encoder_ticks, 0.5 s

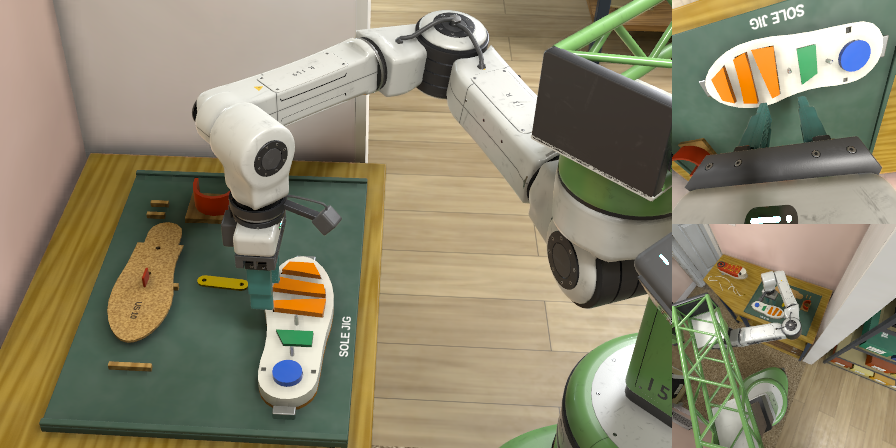R joints 115 97 -86 109 -81 91 -136, 541 -350 82, 0 1 -100, 75 66 1, 40. Torso joints 305. Base. Camera 1080 375 939, -52 -57 -64, -73 68 -1
3352,3154,1066,3291,1121,3083,500,40,305,0,0,2048

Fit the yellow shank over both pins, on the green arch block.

3337,3125,1030,3097,1079,3072,355,40,304,0,0,2048
